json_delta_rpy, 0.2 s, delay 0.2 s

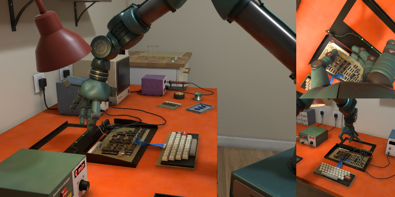R 555 429 94, 4 27 -96, 99 -11 1, 38, tips 0 -32 144, 35 101 131, 12 24 147, -12 24 146, -35 103 129. Camera -307 740 429, 81 -51 -27, -53 -85 0

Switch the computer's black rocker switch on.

{"arm": {"position": {"x": -6.9, "y": 10.3, "z": -2.0}, "rotation": {"roll": -1.0, "pitch": -0.2, "yaw": 8.6}, "grip": 0.26, "thumb": {"thumb_x": 0.0, "thumb_y": 3.0, "thumb_z": 0.0}, "index": {"index_x": 0.0, "index_y": 0.2, "index_z": -0.1}, "middle": {"middle_x": 0.0, "middle_y": 2.4, "middle_z": -0.3}, "ring": {"ring_x": 0.0, "ring_y": 1.2, "ring_z": 0.4}, "little": {"little_x": 0.0, "little_y": 0.3, "little_z": -1.0}}}
